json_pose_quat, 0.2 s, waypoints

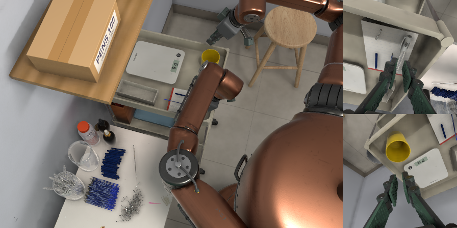R 402 -530 969, 39 -14 -91, 35 94 0, 13. L 431 -307 817, 47 1 -88, -1 100 0, 15. Camera 314 209 1976, 14 -37 -92, -96 -28 -3
{"right": {"position": [0.402, -0.530, 0.969], "rotation": [0.211, 0.173, 0.961, -0.036], "gripper": 0.013}, "left": {"position": [0.431, -0.307, 0.817], "rotation": [0.242, -0.003, 0.970, 0.002], "gripper": 0.015}}

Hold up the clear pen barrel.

{"left": {"position": [0.430, -0.307, 0.805], "rotation": [0.241, -0.003, 0.970, 0.001]}}
